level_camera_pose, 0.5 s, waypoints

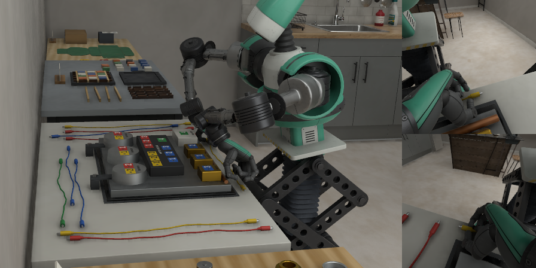R 48 683 2159, -20 85 49, 97 10 22, 1, tips 18 35 106, 19 58 106, 6 44 73, -10 40 65, -21 39 59. L 144 661 1711, 1 84 -55, -96 -15 -25, 9, tips 17 -30 106, 18 -64 108, 6 -43 75, -10 -40 67, -21 -39 60. Base. Camera 680, 1 29 96, 100 -4 0
R512671790480585549597510522001t500500500i500500500m500500500r500500500l500500500 L536665678501584445404485475009t500500500i500500500m500500500r500500500l500500500 B500500500

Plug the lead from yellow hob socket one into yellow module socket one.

R511672790480585549597510522000t500507496i501493498m500500495r500500494l501500496 Lr500499500l499500500
